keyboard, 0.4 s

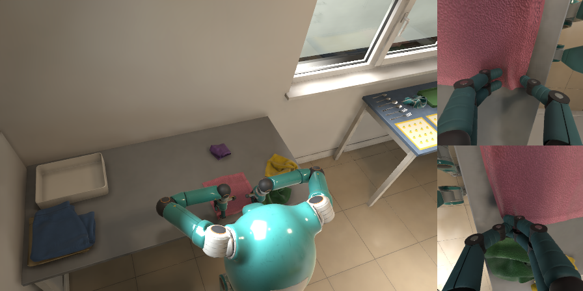R 308 1519 901, -7 98 21, -34 -22 91, 0, tips 0 -4 143, 12 -3 145, -12 -5 145. L 110 1548 834, -2 100 3, 33 4 -94, 29, tips 0 25 145, 12 -21 147, -12 -22 146. Base. Camera 1567, 5 76 65, 100 -7 0

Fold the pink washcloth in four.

L> a2 w5 x13 thumb 0 -5 0 index 0 5 0 middle 0 5 0
